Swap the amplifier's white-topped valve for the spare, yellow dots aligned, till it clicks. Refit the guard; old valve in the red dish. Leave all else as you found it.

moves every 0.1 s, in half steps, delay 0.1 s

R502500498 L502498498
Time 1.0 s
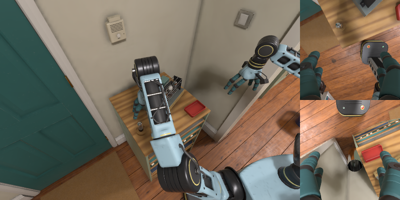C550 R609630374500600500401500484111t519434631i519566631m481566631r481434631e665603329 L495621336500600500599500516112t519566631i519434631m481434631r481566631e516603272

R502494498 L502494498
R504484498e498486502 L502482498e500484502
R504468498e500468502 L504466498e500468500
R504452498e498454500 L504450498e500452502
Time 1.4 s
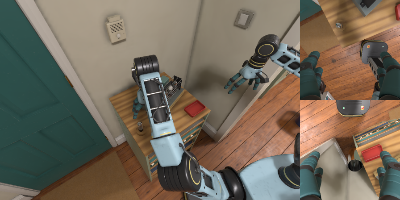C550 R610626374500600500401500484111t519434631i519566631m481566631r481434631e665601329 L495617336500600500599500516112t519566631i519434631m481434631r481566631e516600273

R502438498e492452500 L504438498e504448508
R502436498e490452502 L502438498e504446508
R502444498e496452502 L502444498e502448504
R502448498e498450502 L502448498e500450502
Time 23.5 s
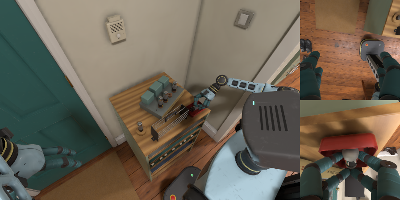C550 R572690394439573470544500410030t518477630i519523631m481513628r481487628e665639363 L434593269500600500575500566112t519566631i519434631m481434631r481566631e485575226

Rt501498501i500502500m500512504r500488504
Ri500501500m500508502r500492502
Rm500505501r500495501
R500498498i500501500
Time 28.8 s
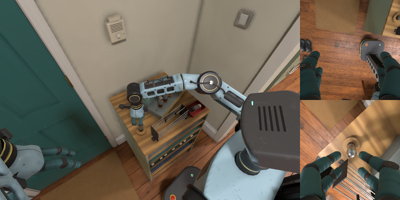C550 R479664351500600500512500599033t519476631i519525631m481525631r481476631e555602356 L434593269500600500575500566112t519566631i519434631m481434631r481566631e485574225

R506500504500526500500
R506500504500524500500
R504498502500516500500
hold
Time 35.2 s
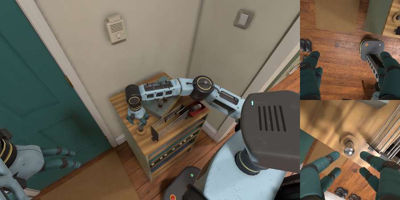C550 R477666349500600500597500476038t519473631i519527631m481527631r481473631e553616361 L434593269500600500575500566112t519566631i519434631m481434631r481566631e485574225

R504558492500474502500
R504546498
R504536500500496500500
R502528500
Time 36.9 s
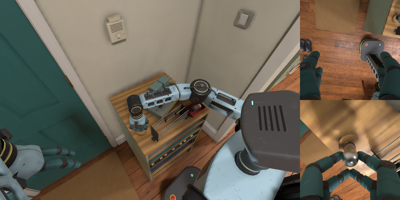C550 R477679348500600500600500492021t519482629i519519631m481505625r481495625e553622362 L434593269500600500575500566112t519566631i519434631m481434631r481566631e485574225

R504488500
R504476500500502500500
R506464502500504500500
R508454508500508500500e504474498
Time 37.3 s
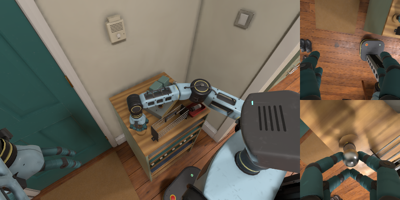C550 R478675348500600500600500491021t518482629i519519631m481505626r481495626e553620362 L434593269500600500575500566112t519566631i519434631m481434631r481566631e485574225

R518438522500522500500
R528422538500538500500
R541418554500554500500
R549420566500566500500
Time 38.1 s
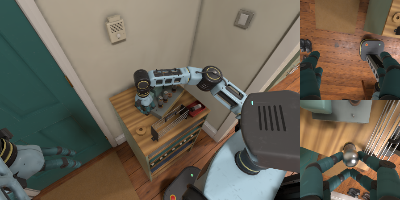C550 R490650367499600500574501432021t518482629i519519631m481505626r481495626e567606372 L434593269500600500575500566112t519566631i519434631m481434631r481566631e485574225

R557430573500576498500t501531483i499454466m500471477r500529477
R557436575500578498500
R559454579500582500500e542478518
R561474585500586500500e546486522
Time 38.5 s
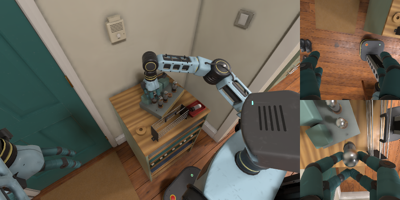C550 R500639380499600500534500406021t519482629i519519631m481505626r481495626e575602376 L434593269500600500575500566112t519566631i519434631m481434631r481566631e485574225

R565488587500588500500e548492524
R565496587500590498500e544498522
R565498587500590498500e542500520
R563500587500590500500e538502518
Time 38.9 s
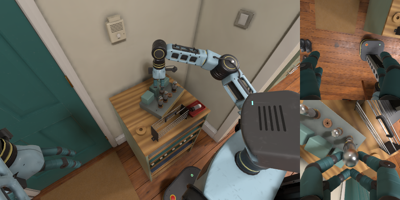C550 R509637394500600500485500401021t519482629i519519631m481505626r481495626e584601380 L434593269500600500575500566112t519566631i519434631m481434631r481566631e485575225

R565500587500588500500e536504516
R563502585500588500500e530506514
R559512579500582500500e526510514
R551528570500570500500t500531484i499453465e524514516
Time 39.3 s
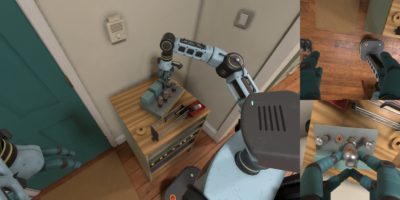C550 R520638410499600500435499424021t519482629i519519631m481505626r481495626e590602383 L434593269500600500575500566112t519566631i519434631m481434631r481566631e485575225

R534556546500546500500e524522518
R518576522
R508576506
R504560498
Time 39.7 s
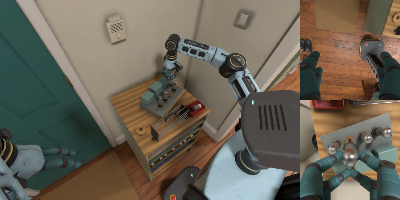C550 R526650418500600500418499443021t519482630i519519631m481505626r481495626e595606386 L434593269500600500575500566112t519566631i519434631m481434631r481566631e485574225

R502536498502500500500
R502516498
hold
hold
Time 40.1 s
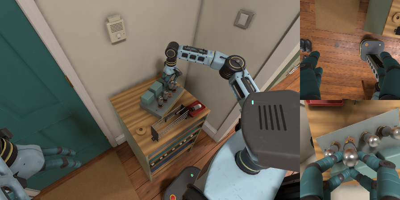C550 R526655418500600501418500443021t519482630i519519631m481505626r481495626e596608387 L434593269500600500575500566112t519566631i519434631m481434631r481566631e485574225

hold
hold
R502498498
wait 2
R502514498498508502500
R504530500496514504500
R504542500496516504500
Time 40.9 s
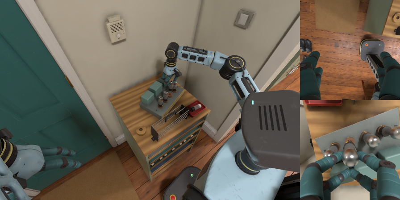C550 R525657418499600500415499447021t519482630i519519631m481505626r481495626e596609387 L434593269500600500575500566112t519566631i519434631m481434631r481566631e485574225

R504542502496514504500
R504534500498510504500
R502526500
R502520498
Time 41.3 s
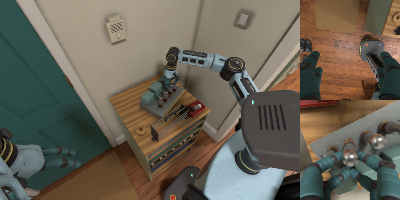C550 R526664418497600498412496453021t519482630i519519631m481505626r481495626e598612389 L434593269500600500575500566112t519566631i519434631m481434631r481566631e485574225

R502516498
hold
hold
hold
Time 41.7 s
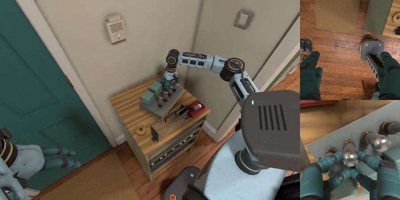C550 R526666418496600498412496453021t519482630i519519631m481505626r481495626e598613389 L434593269500600500575500566112t519566631i519434631m481434631r481566631e485574225

hold
R502506500
R502512500t499530485i500453464e496498498
R502516500
R502518498
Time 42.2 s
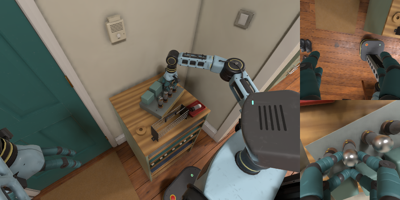C550 R526667418496600498412496453021t518482630i519519631m481505626r481495626e598613389 L434593269500600500575500566112t519566631i519434631m481434631r481566631e485575225

R502522498
R502528500
Rt500532482i500455467
R502526500
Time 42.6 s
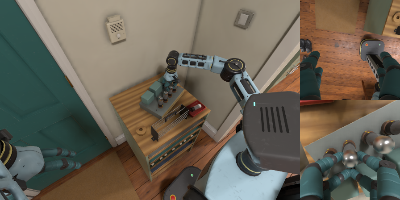C550 R526668418496600498412496453020t518482629i519519630m481505626r481495626e598613389 L434593268500600500575500566112t519566631i519434631m481434631r481566631e485575225

hold
hold
R500512498
R500502498
R500496498
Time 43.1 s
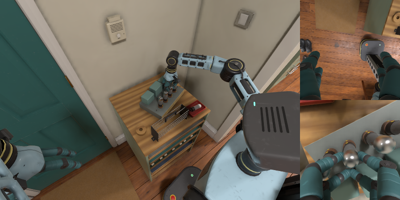C550 R526668418497600497412496453020t518483629i519520630m481505626r481495626e598614389 L434593269500600500575500566112t519566631i519434631m481434631r481566631e485575226

R502492498
R502490496
hold
hold
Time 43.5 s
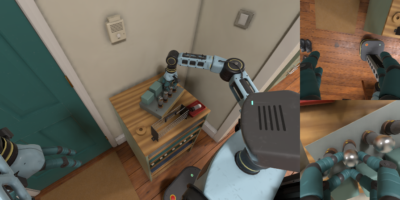C550 R526667418497600498412496453021t518483629i519520630m481505626r481495626e598613389 L434593269500600500575500566112t519566631i519434631m481434631r481566631e485575225

R502494496t500525488i500462478m500477484r500523484
R500498496t500509497i500486495m500492495r500508495
Rt500499500i500501500m500501500r500499500
Rt500497500i500503500m500503500r500497500
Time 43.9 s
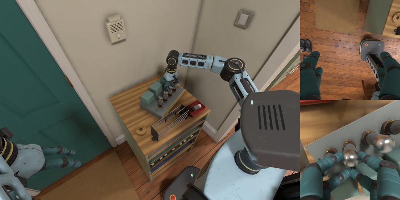C550 R526667418496600498412496453022t518481630i519520631m481506626r481494626e599613389 L434592269500600500575500566112t519566631i519434631m481434631r481566631e485575225

Rt500497500i500504500m500504500r500496500
R502498498
R502488500i500500499
R504476500
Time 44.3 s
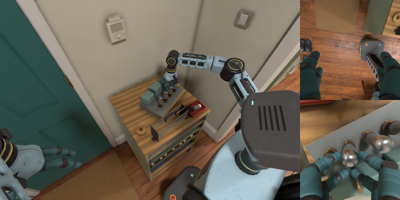C550 R525667418496600498412496453030t518478630i519524631m481509626r481491626e598613389 L434593269500600500575500566112t519566631i519434631m481434631r481566631e485575225

R502462496500498500500i500499500
R502452490500492500500m500507502r500493502
R500444468500474498500t500499501i500501501m500510504r500490504
R499442444502452498500m500511504r500489504e504472492
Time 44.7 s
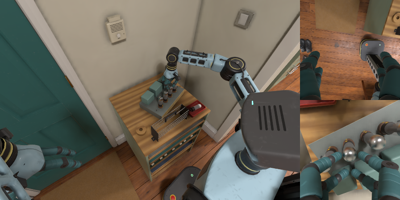C550 R526659416497600498415496448029t518477630i519523631m481515628r481485628e598610388 L434593269500600500575500566112t519566631i519434631m481434631r481566631e485575225

R497456418502432498500t500499501m500509503r500491503e508476494
R499474404502420498500t500499500i500501500e512482496
R499492396500412498500m500504501e510492498
R497498396500410498500r500498500e504494498
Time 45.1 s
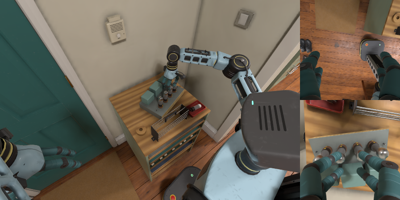C550 R525653400499600499447498415032t518476631i519524631m481523631r481477631e601607387 L434593269500600500575500566112t519566631i519434631m481434631r481566631e485575225

R497502394500410498500
R497502394500410500500r500499500
R497502392500410500500
R497502394500410500500e484496496
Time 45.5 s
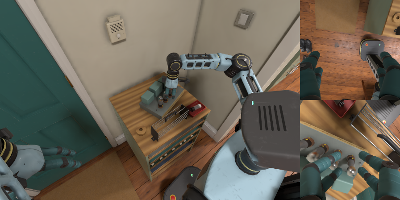C550 R524653382500600500500500400032t518476631i519524631m481524631r481476631e600606387 L434593269500600500575500566112t519566631i519434631m481434631r481566631e485575225

R499502396500412500500
R499502402500416500500
R499502416500430500500
R499502434498444500500
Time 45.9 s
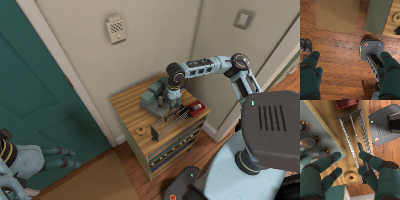C550 R524654366500600501545501411032t518476631i519524631m481524631r481476631e597606386 L434593269500600500575500566112t519566631i519434631m481434631r481566631e485575225

R500500460498466500500
R502500482
hold
hold
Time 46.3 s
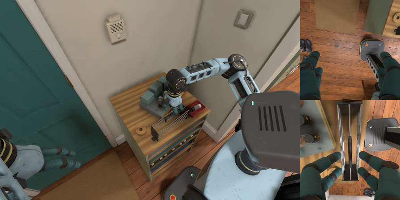C550 R523654359500600500562500421032t518476631i519524631m481524631r481476631e595606386 L434593269500600500575500566112t519566631i519434631m481434631r481566631e485575225

hold
R504520500t500504500i500495500m500495500r500504500
R504540500e500510504
R502554502t500504500r500504500
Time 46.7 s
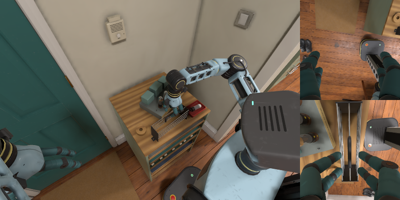C550 R523657359500600500562500421026t518479631i519521631m481521631r481478631e595607386 L434593269500600500575500566112t519566631i519434631m481434631r481566631e485575225

R502554502t500507498i500488497m500488496r500512497
R504548500t500501500i500499500m500499500r500502500
R504538500t500508497i500486495m500486495r500513495
R502522500t500498501i500504501m500504501r500496501
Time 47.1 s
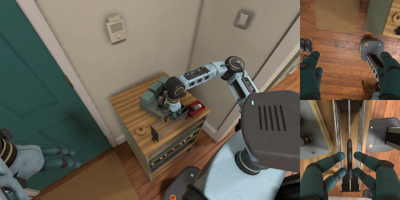C550 R523666359500600500561500421010t518485629i519512629m481512629r481488628e595610387 L434593269500600500575500566112t519566631i519434631m481434631r481566631e485575225

R502510500500498500500m500505502r500495502
hold
hold
hold
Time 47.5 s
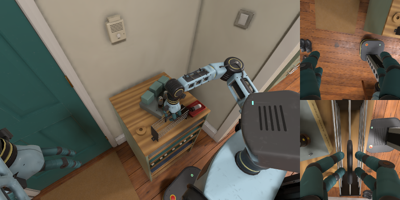C550 R523667359500600500562500422021t518481631i519518631m481518631r481481631e595611387 L434593269500600500575500566112t519566631i519434631m481434631r481566631e485575225

Rt500504501i500496501m500495500r500505500
hold
Rt500505500i500496500m500494500r500505500
Rt500506500i500494500m500495500r500505500
Rt500506500i500494500m500495500r500505500
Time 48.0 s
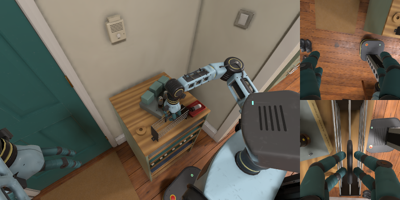C550 R523667359500600500562500422010t518487631i519514631m481513631r481487631e595611387 L434593269500600500575500566112t519566631i519434631m481434631r481566631e485575225

Rt500505500m500495500r500505500
Rt500506500i500495500m500495500r500505500
Rt500505500i500494500m500495500r500505500
R502496500t500501499i500498499m500499499r500501499
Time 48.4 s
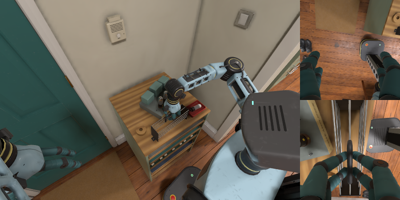C550 R523667359500600500562500422000t518494632i519508632m481507631r481492631e595611387 L434593269500600500575500566112t519566631i519434631m481434631r481566631e485574225

R502490500t500505498i500493497m500493497r500507497
R502476502
R504460504t500508497i500490496m500489496r500510496
R504438512t500509496i500486494m500486494r500513494
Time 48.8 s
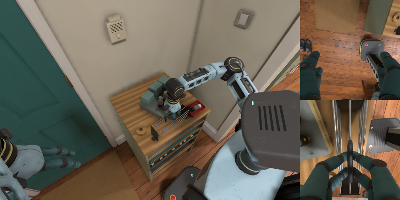C550 R523665360500600500562500422000t518495631i519507631m481506631r481494631e595610387 L434593269500600500575500566112t519566631i519434631m481434631r481566631e485575225

R504416520500498500500e508468490
R502400532500494500500e508464488
R502392542500492500500m500488494e506462486
R503390554500492500500
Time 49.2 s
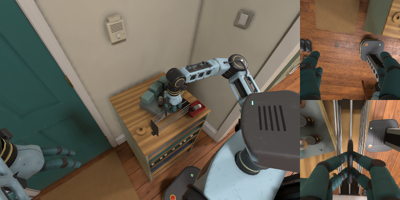C550 R523650364500600499564500423000t518496631i519505631m481504631r481495630e597604385 L434593269500600500575500566112t519566631i519434631m481434631r481566631e485575225

R503390562500490500500
R505400572502490500500
R505414582502488500500e494472484
R505434594502486500500e492470482
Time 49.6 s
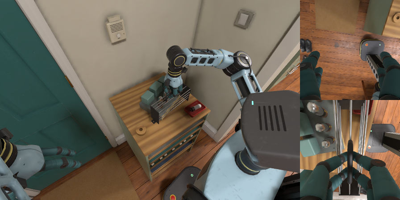C550 R524630378500600499569499428000t518496631i519505631m481504631r481495630e596599383 L434593269500600500575500566112t519566631i519434631m481434631r481566631e485575225

R503454604502484500500e486480486
R503478610502484500500e482498492
R503504608502484500500e478510498
R505530596504486500500
